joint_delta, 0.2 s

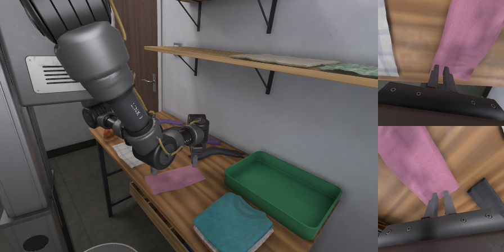R joints 21 -9 -22 68 -41 -89 -94, 482 -19 49, 3 3 -100, 35 93 4, 15. L joints 7 2 -67 95 54 -99 15, 298 16 40, 0 0 -100, 4 -100 0, 12. Torso joints 935. Base. Camera 57 -663 585, 47 78 -41, 87 -49 5

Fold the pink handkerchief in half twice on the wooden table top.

R477507521540530486549502 L503502497504500496503500 B500500500
